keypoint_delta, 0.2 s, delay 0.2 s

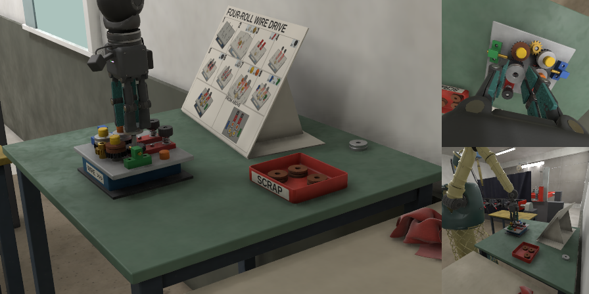R -193 389 1285, 0 100 0, -52 0 85, 36. Base. Camera 1379, -2 34 94, 100 5 0

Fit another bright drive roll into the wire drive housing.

R500507499497500505503500495 B500500500
